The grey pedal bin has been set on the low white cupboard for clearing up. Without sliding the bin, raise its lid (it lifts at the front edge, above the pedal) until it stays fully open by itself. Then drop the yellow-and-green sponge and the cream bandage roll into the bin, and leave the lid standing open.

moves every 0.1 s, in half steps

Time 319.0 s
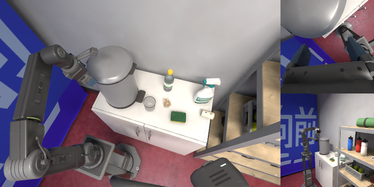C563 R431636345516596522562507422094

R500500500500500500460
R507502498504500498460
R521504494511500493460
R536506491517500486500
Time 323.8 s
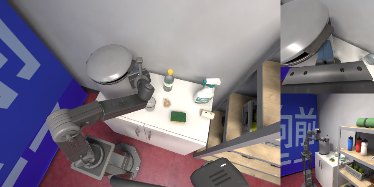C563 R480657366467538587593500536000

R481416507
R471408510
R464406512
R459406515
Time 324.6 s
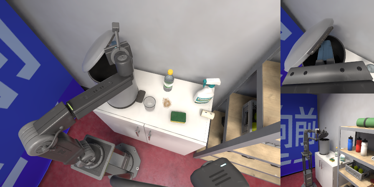C563 R461617372467538586593500536000

R427432525
R420440527
R416446528
R410454529
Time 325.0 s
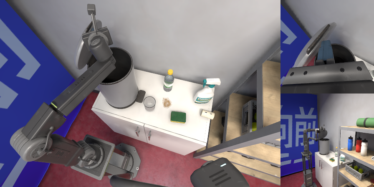C563 R443604379467538586593500536000

R409464530
R413474529
R420482527
R434490523
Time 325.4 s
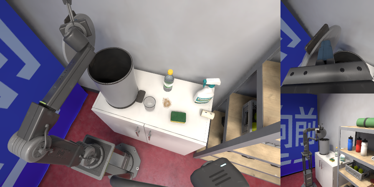C563 R425599385467538587593500536000

R448496519
R460500513
R469500508
R483500504
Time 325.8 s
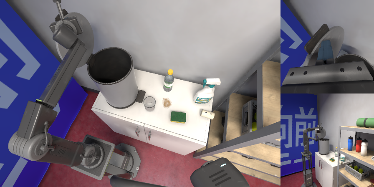C563 R418599387467538587593500535000

hold
hold
hold
R522502490502506501500
R548506478500514503500
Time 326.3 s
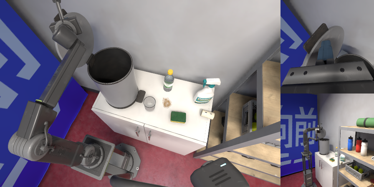C563 R419599387468537587594500534000

R572518467499524504500
R588532461496530507500
R592546460495534509500
R592554460494534510500
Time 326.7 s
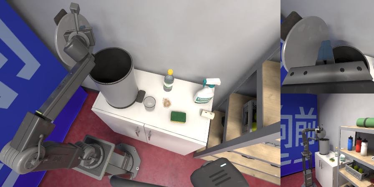C563 R436605379485538591599505514000

R590560461492534512500
R589564463492536512500
R588570464492536512500
R585570464493534515513
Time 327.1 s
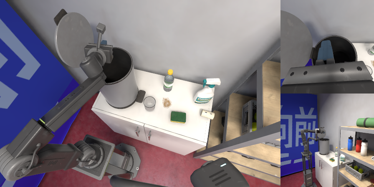C563 R455619370504542591598515489000

R585572464493534515500
R582574465493536515530
R582576465491536514500
R581576463491534514540
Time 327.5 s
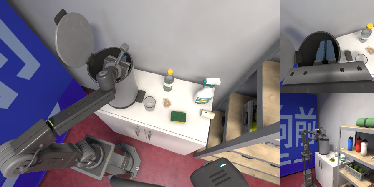C563 R473634363522548585590524463007

R579576465493534515540
R578576464493536515540
R575578464491536514540
R574578465491534514540
